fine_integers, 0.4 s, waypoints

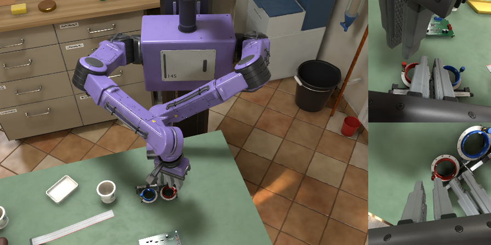R 576 -53 86, 2 9 -100, -46 -88 -9, 16. L 551 -96 68, 91 1 -41, 2 -100 1, 10. Base. Camera 1233 -44 1129, -66 2 -75, 3 100 0
57571,-5316,8608,-29590,7255,-33,1611,55116,-9574,6781,-26373,-347,-17020,985,0,0,0

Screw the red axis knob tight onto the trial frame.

61625,-5504,14470,-27277,6707,282,1611,48117,-8930,9176,-26353,-371,-17015,993,10,0,2
